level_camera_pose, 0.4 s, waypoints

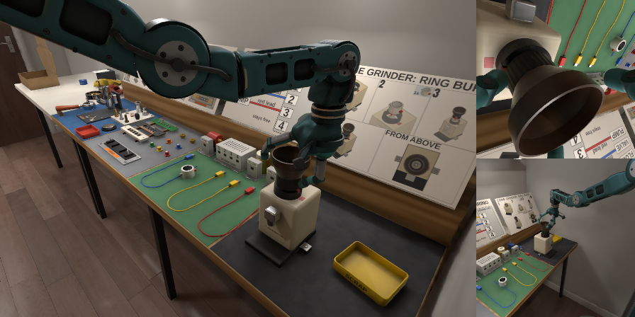R 117 317 544, -30 81 51, -41 -59 70, 101, tips 0 -58 152, 52 30 153, -50 29 153. Base. Camera 1355, 0 49 87, 100 1 0
R529579386470581551459441570101t500500500i500500500m500500500 B500500500

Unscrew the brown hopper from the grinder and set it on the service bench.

R530579386498580559497441580101m499500500
